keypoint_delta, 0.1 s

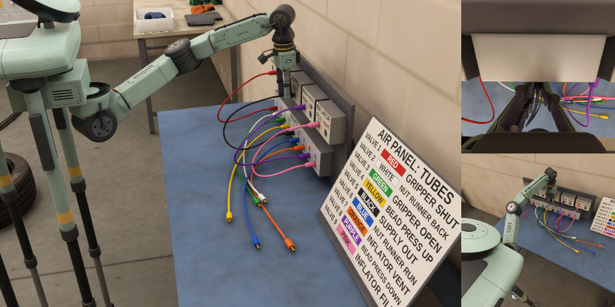R 160 587 1455, 6 100 1, 18 0 -98, 14. Base. Camera 800, -2 49 87, 100 4 0

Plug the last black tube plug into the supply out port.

R510501502505499487500499514 B500500500
